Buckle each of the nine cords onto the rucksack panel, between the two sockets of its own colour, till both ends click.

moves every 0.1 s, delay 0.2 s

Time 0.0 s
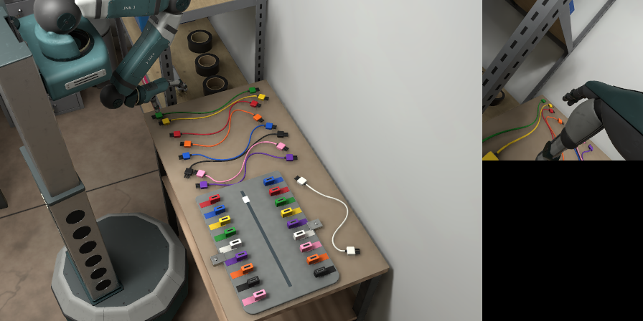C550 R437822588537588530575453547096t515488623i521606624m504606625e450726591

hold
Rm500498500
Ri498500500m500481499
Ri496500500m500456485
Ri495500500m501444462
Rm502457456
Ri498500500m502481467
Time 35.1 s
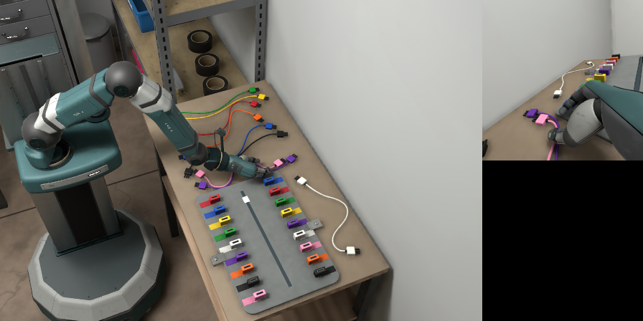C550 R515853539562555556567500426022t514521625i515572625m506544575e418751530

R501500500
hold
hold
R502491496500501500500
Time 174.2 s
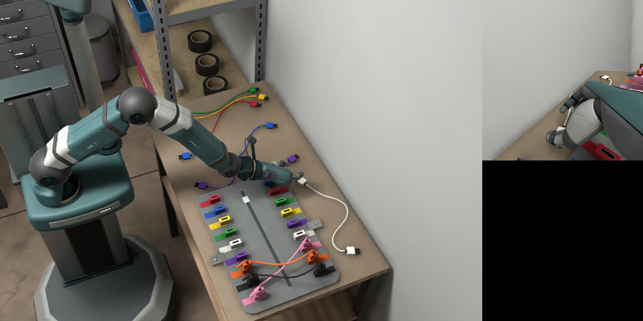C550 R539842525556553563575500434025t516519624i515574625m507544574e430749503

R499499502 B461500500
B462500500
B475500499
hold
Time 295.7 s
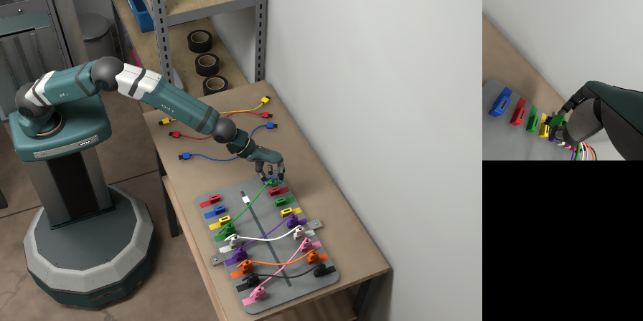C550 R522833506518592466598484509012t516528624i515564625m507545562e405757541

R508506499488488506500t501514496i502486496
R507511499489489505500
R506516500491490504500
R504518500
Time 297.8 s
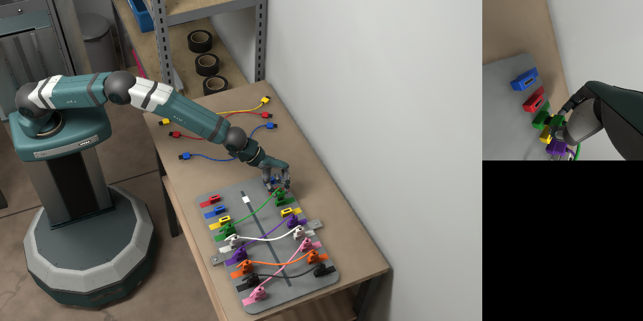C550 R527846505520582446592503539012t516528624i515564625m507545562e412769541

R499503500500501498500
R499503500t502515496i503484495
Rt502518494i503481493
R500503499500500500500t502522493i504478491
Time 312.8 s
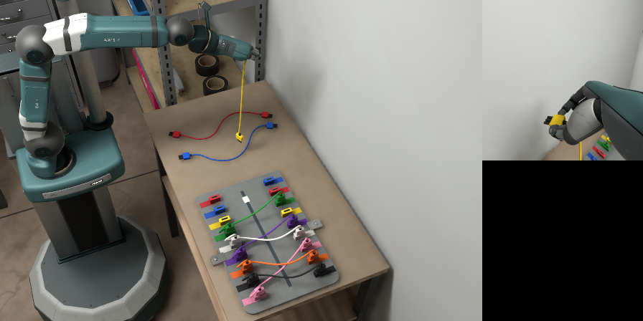C550 R505749556545564562581500442011t516529624i515564625m506545562e370717524

hold
hold
hold
hold
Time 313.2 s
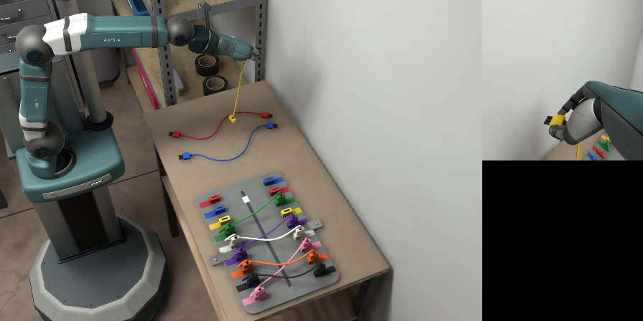C550 R505749556545564562581500441011t516529624i515564625m506545562e370717524

hold
hold
hold
hold
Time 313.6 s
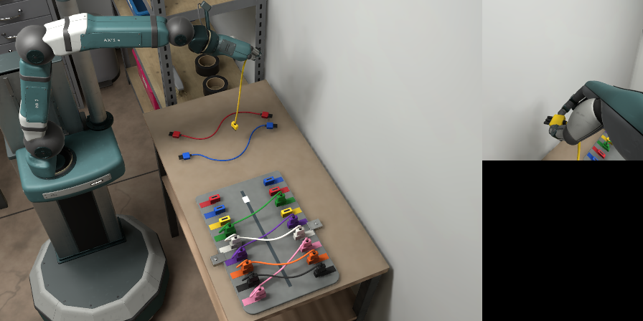C550 R505749556545564562581500442011t516529624i515564625m506545562e370717524

hold
hold
hold
hold
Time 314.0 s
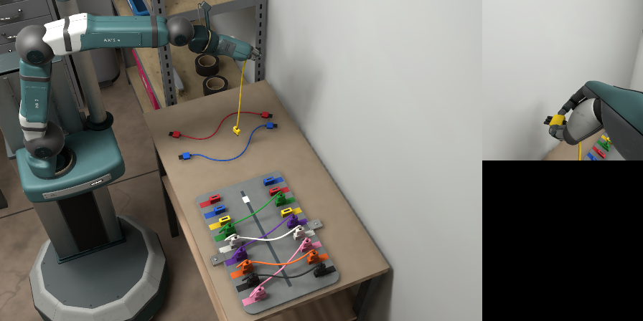C550 R505749556545564562581500442011t516529624i515564625m506545562e370717524

R500515499
R500531498
R500537498
R499536498
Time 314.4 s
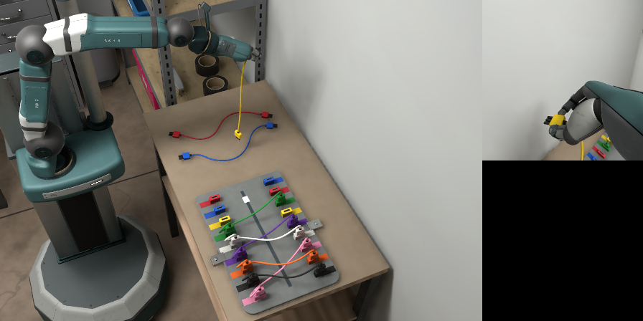C550 R505751556545564562581500441011t516529624i515564625m506545562e370717524

R499532498500501500500
R499527497
R492518493500501501500
R482509488499501501500
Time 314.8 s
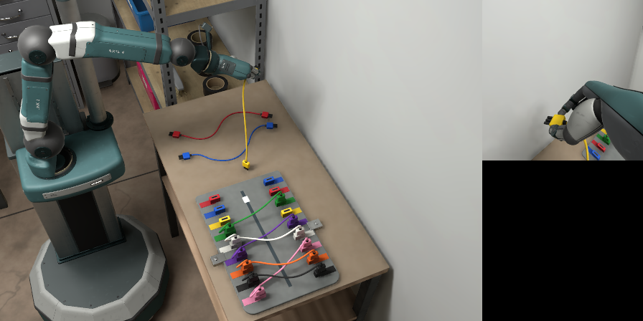C550 R505766555545564562581500441011t516529624i515564625m506545562e371718524

R471506482499502501500
R464508476498503501500
R460511473498503502500t500517495i503483495
R458512472497503503500t500520494i503480493m500500501
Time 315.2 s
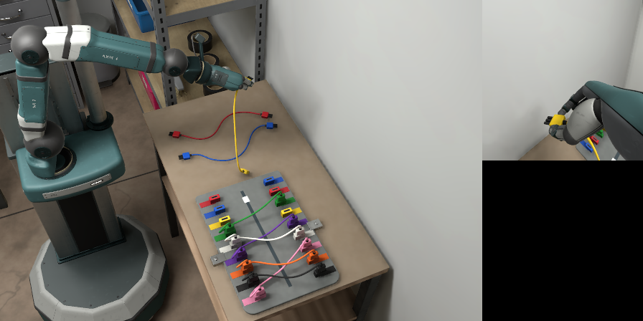C550 R498772550546565560580500439011t516529624i515564625m506545562e365716523

R458513470495503504500t501523492i504477491
R460515470493502505500t502526490i505474489
R465518471489499508500t503529489i505471488
R471520473486496510500t504532487i505469486
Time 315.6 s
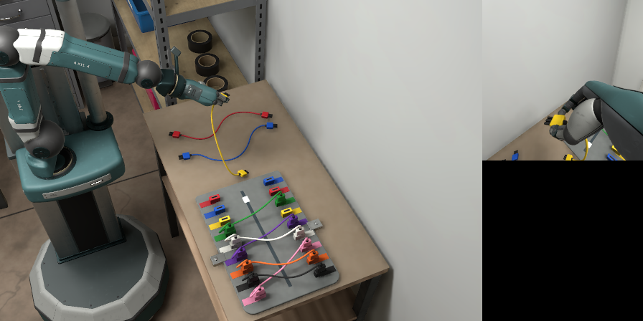C550 R480777538547569555577500436010t515530624i515564625m506545563e349715521

R480521477486494510500
R486520482486492510500t507532487
R490521487486490510500
R492523490487489508500t506530488i505472488
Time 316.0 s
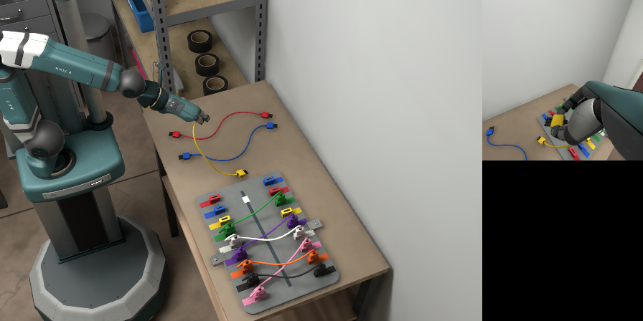C550 R467786527535583543580498440010t512530624i516564625m506545563e341716521

R494524494488488506500t505523492i504479492m500500499
R494524497488487505500t504515496i502486496
R496525500488486505500
R497526502489486504500
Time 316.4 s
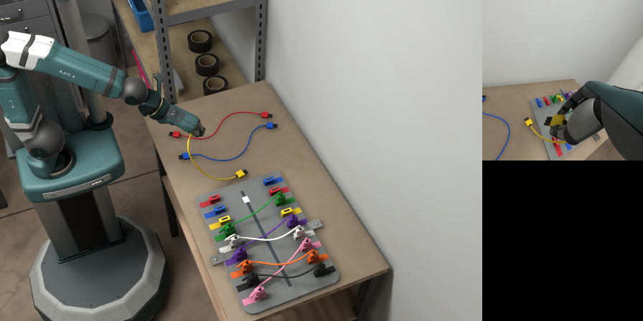C550 R463797522519593530589497454010t514529624i517564625m506545563e344716521

R497526503489486503500
R497526504489485502500
R498526504489485502500
R498526503489485502500
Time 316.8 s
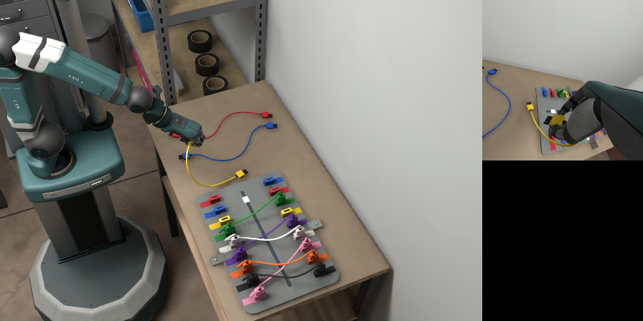C550 R461808522508598516596496474011t516529624i515564625m506545562e350715521

R499525501489486502500
R501524498489486501500
R506522492488486500500
R510520486488487500500
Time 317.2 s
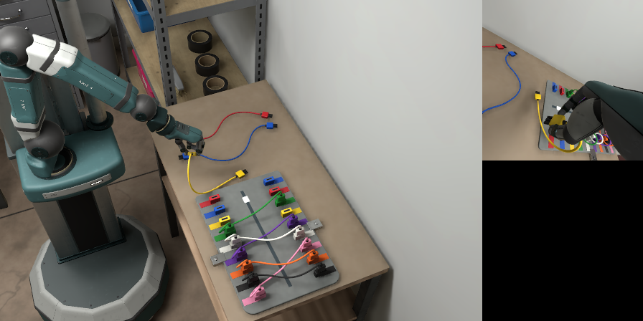C550 R460819523503600501600497497011t516529624i515564625m506545562e358715521

R516516476487489498500
R522513468486489496500t501519494i503482494m500500501
R525511462485490496500t501522492i503479492
R527509459484491496500t502525491i504476491
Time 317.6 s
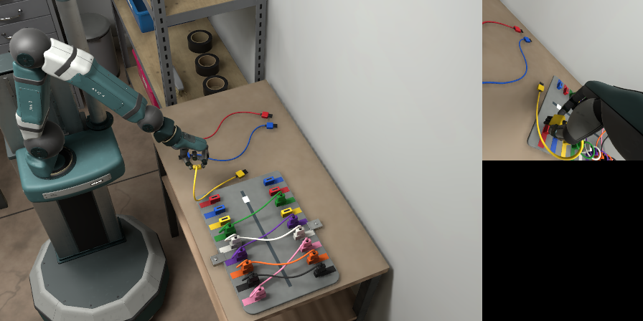C550 R464828516505598483599498517011t517529624i515564625m506545562e369717520

R527509458484491496500t503528489i505473489
R526511460484491497500t503531488i506470487
R522517466486493498500t503532487i506469486
R516522474490495498500
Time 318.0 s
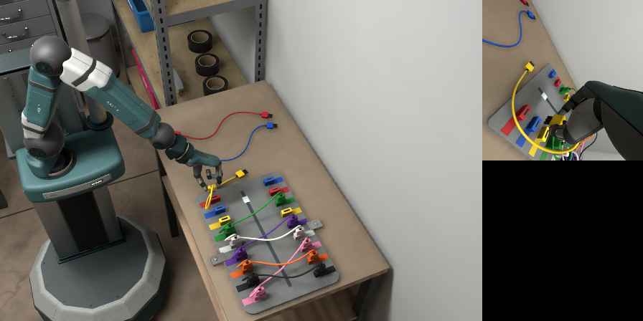C550 R476832499514591462595498531010t516530624i515564625m506545563e381721516

R508521485494497498500t503532486
R503518495
R500511499t502529488i505471487
R499503499500500500500t501522493i504478492m500501499
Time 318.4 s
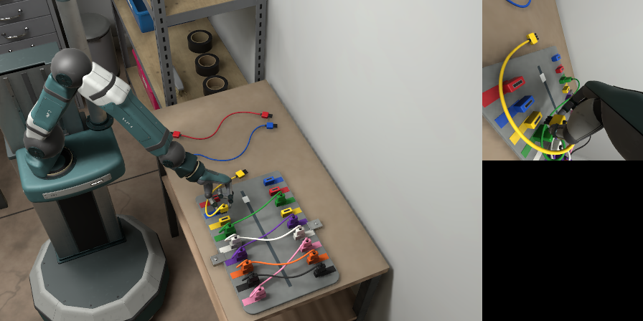C550 R484840487520584450592502539010t516530624i515564625m506545563e392726512

R499500500t500514496i502485495
Rt501514496m500500499
hold
Rm500500501
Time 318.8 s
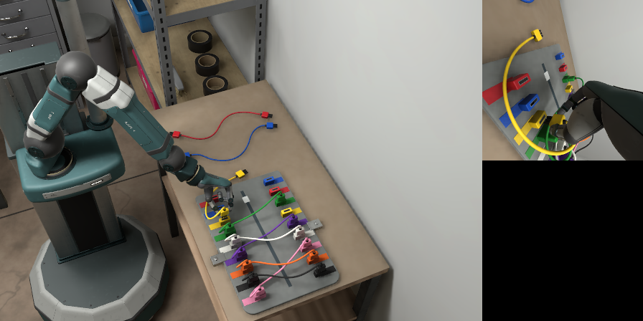C550 R484843487520584450592502540011t515530624i516564625m506546562e395727511

hold
R500500500500500499500
R500501500
R499502500499500498500
R499502500
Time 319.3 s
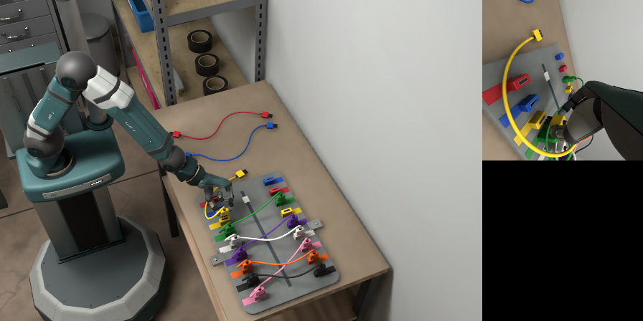C550 R484843487521584450592501540011t515529624i516564625m506546563e395727511

R499502500
R500503500
R500503500500500500500
R500503500
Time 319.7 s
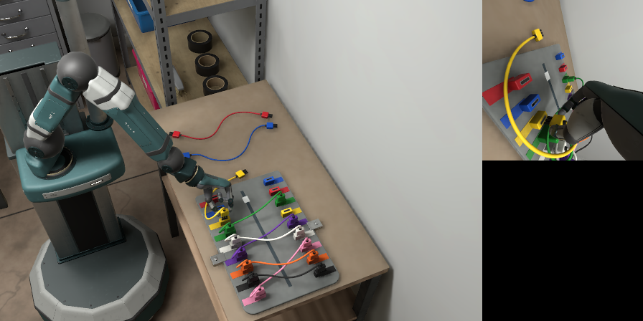C550 R484844487522583449592500540011t515529624i516564625m506546563e395728511

R500503500
R500503500
R499504500500500499500
R499504500500500498500t503516495
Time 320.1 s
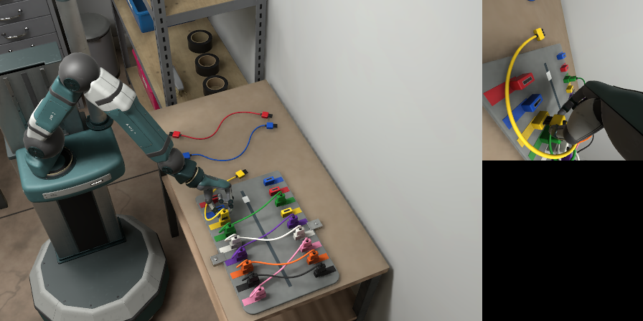C550 R484846487522583449592500540011t515529624i516564625m506546563e396728511

R499503500
R500504500500500499500t503519494i503482494
R500504500t503522493i503479493
Rt503525491i504476491
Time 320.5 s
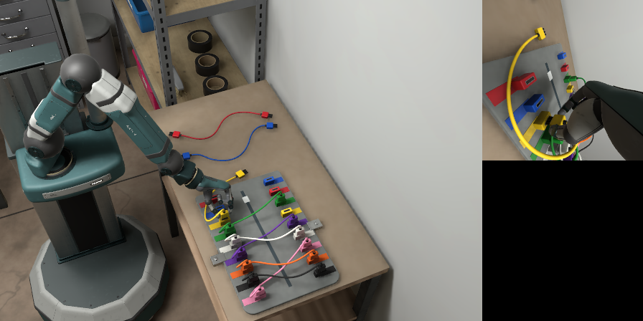C550 R483847487524583449592498540011t516529624i515565625m506546563e397729511

Rt504528489i504473489
Rt505531487i506470487
Rt504532486i503468485
Rt502531487
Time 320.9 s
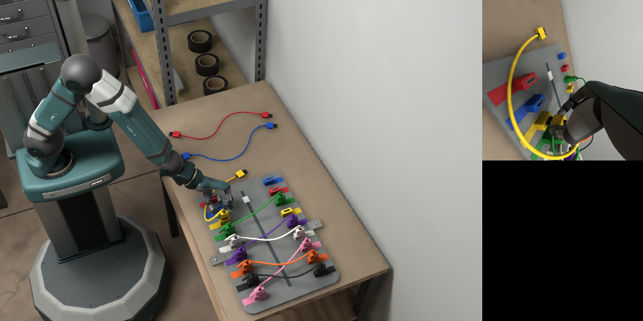C550 R483847487525582449592497540010t516530624i518565625m506546563e397729511

Rt504531487
hold
hold
R501504500
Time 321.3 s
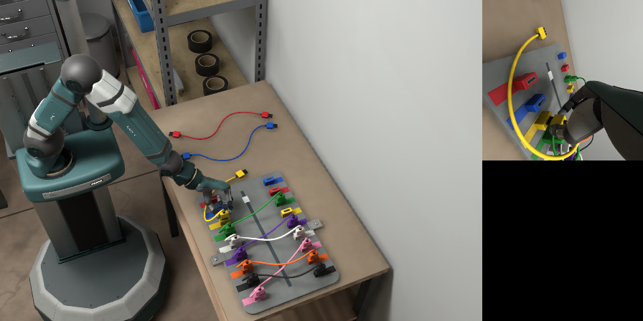C550 R483847487524582449592497539010t516530624i515564625m506546563e397729511

R501506499
R500508499500501499500
R500508499500501498500
R500509500500501498500
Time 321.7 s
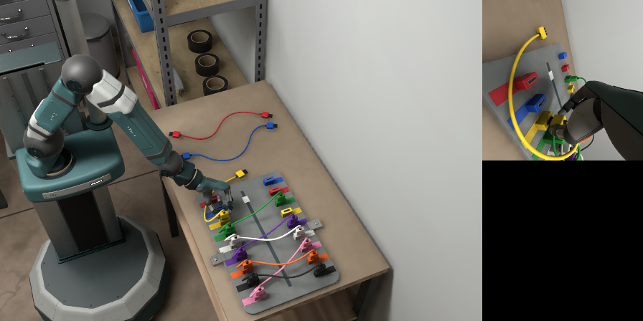C550 R483848487524582449592498540010t516530624i515564625m506546563e398730510

R500512499
R500513499500501499500
R500514499500501499500t505531487
R501516499
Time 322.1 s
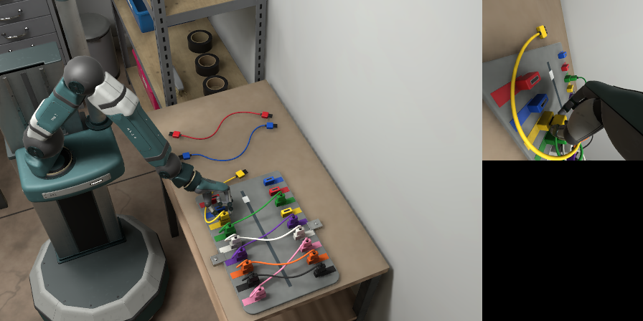C550 R483849487527581448592494539010t514531624i515565625m506546563e399730510

R501514499500500500500
hold
hold
hold
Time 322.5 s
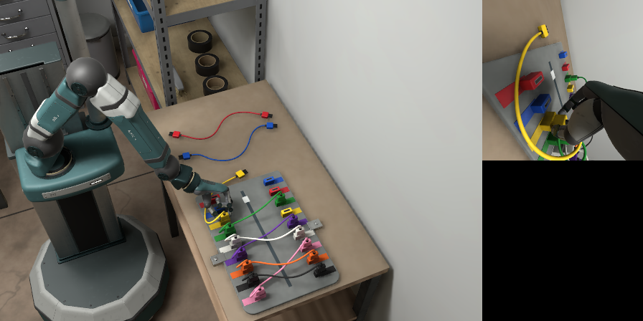C550 R483850487529581448592492538009t512531623i515565625m506546563e401732510

R502508499t503516495i503483495
R501504499t500499500i500499500
R501502499t500498500i500502500
R501501499t500496500i500503500
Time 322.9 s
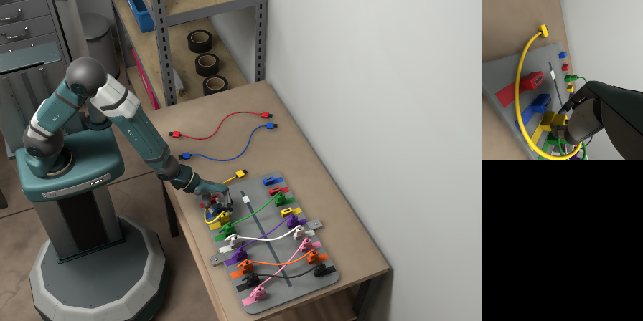C550 R483850487529581448592492538010t512531623i515566625m506546563e401731510

R501500499t500490501i500508500m500500502
R501497500t502488501i501508500m500498507
R497490505t502492501i500505500m500498507
R494483509501499499500t502497500i500501500m500499508
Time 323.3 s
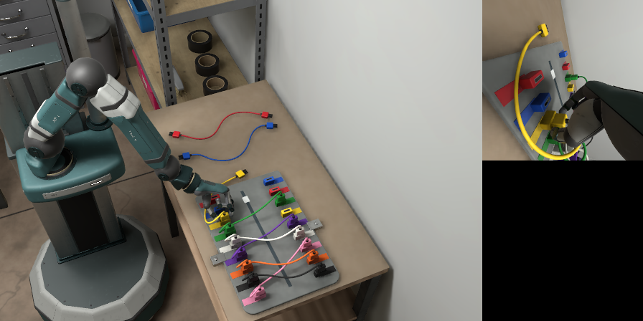C550 R483850486528581448592493538019t512525624i515572625m506546564e400731510

R496479512505502498500i500499500m500500505
R499478512509505497500m500500504
R502483509512508496500i500499500
R505488505514510496500
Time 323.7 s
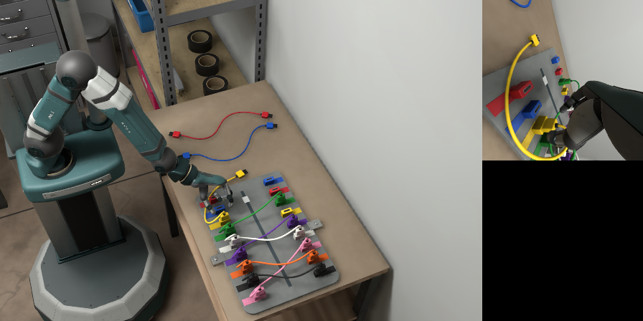C550 R482843491529583452593489536025t514520624i515575625m506544573e395727512

R507492503514511496500
R507493502514511495500
R506494502514511495500
R507494502514511495500
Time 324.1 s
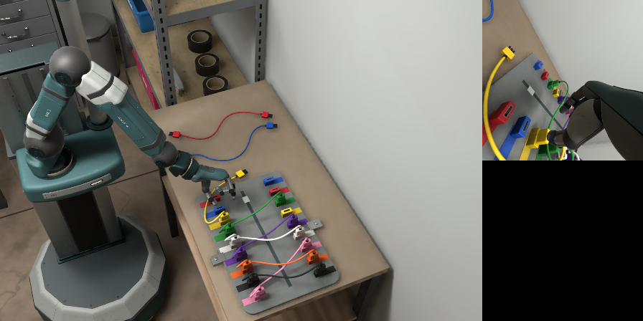C550 R484838493528590465596477519024t515520624i515574625m506544574e391725513

R507494502514510495500
R506494502514510495500
R506494502515510495500
R507495502515510495500
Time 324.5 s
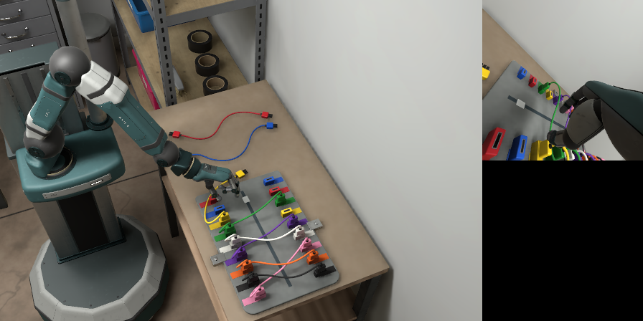C550 R487836495531593480595468498024t515520624i515574625m506544574e391725513

R507495502514510495500
R506495502514510495500
R505495502515510495500
R506495502515509495500
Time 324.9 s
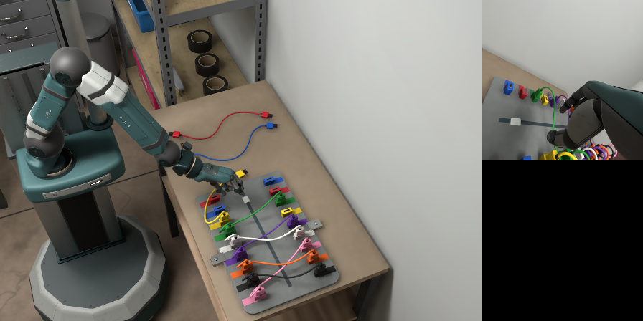C550 R490833496536593496590464476024t515520624i515574625m506544574e391725513

R506495502514509495500
R506495502515509495500
R506495502515509495500
R506496502515509495500
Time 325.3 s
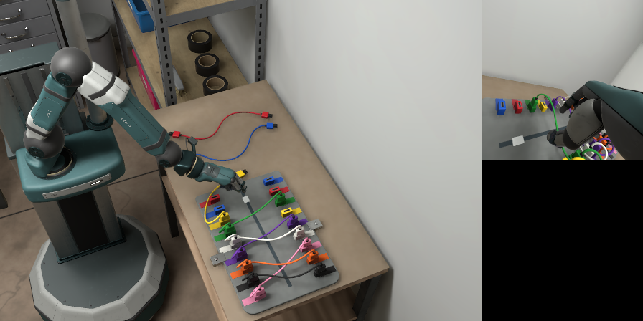C550 R493831498543589511583466456024t515520624i515574625m506544574e391725513

R505496501514508496500
R504496501512507496500
R504497501510505497500
R503499501507504498500
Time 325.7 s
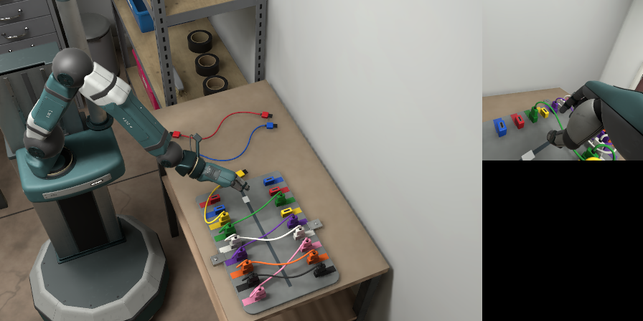C550 R496829499551582524574472439024t515520624i515574625m506544574e392726513

hold
hold
hold
B496500500
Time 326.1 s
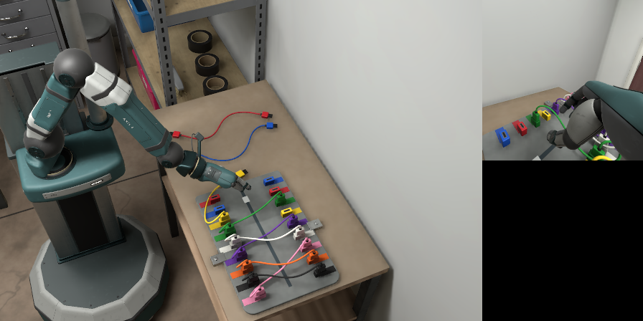C550 R497828500555579528570475433024t515520624i515574625m506544574e393726513

B484500500
B468500500
B455500501
B449500501
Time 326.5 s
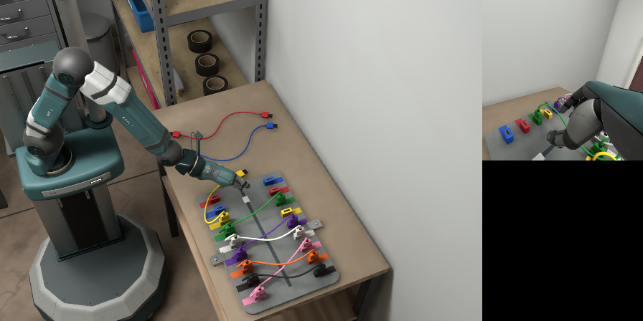C550 R495828503555579528570476433024t515520624i515574625m506544574e392726515

B450500501
B458500501
B471500500
B488500500
